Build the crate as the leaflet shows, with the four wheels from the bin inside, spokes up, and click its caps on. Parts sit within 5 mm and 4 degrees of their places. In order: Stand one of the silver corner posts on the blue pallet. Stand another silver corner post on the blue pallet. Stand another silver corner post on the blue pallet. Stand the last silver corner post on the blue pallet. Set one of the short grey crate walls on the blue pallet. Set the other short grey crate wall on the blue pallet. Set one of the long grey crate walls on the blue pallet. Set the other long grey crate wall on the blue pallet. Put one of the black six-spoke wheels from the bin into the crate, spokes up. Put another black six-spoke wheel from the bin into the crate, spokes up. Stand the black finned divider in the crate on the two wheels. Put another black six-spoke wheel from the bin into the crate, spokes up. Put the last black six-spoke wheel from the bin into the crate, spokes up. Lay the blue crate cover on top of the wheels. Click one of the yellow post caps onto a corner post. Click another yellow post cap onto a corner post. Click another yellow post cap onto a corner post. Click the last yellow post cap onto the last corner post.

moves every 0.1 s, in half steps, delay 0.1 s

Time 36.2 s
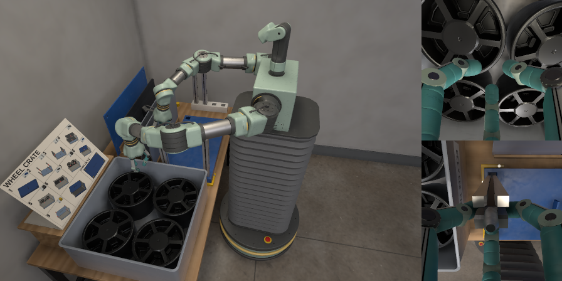C543 R431722512482598504565509576014t500477645i518512645m500500643e487654564 L410733462500600500590500544029t500523646i520489647m480489647e467655424

R496506506
R500508504
R503508503
R503510503m519492486
R505510502
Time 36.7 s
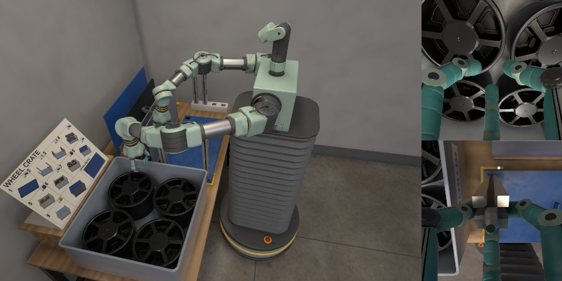C543 R430725512482598504565509576014t500477645i518511645m500500643e487655563 L410733462500600500590500544029t500523646i520489647m480489647e467655424

R505510502
R507510501499502503500m518493487
R509510500
R509510500499502503500
R509508500501502502500
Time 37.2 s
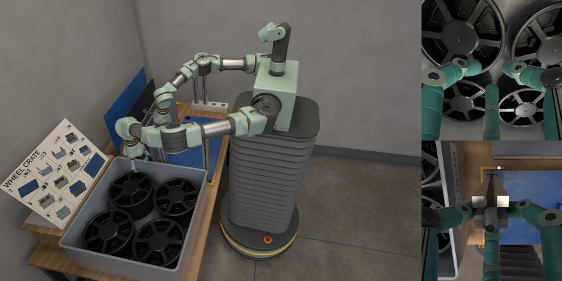C543 R431728512481598504565510575014t500477645i518511645m500500643e487658564 L410733462500600500590500544029t500523646i520489647m480489647e467655424

R511508500501502502500i472468470
R511508500499502503500
R509510500499502503500
R505510502m517494488
R503510503
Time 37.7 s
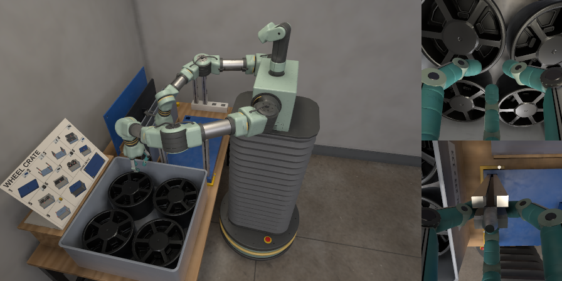C543 R432730512480598504566510574014t500477645i519511645m500500643e487659565 L410733462500600500590500544029t500523646i520489647m480489647e467655424

R503510501
R503510501
R504510500
R505510502
R505512502m516494489
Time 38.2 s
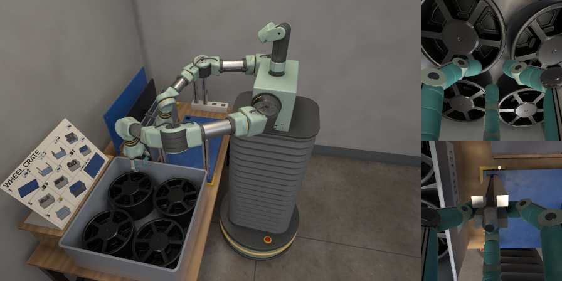C543 R432734512480598504567511574014t500477645i519511645m500500643e487661564 L410733462500600500590500544029t500523646i520489647m480489647e467655424

R505512502
R503496503
hold
hold
R503496501
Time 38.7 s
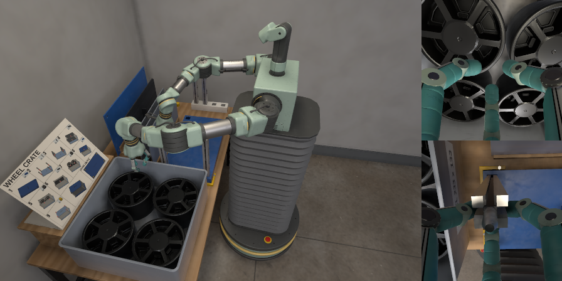C543 R432734512480598504567511574014t500477645i519511645m500500643e487661564 L410733462500600500590500544029t500523646i520489647m480489647e467655424

hold
Rt500529482m515494490
R505498502t500527485i470472472m513495491
Rt500513494i485488491m506498496
R503496501t500499500i500500501m500501500
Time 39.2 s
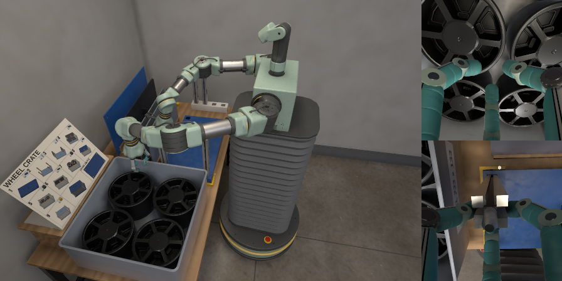C543 R432734512480598504567511574014t500477645i519511645m500500643e487661564 L410733462500600500590500544029t500523646i520489647m480489647e467655424

R503494501t500498500i502500500m499501500
R503492501t500497500i503500500m498501500
R503476503t500497500i503501500m497502500
R503450503t500490500i508504500m486508501
R503416503t500490501i508504500m478513502
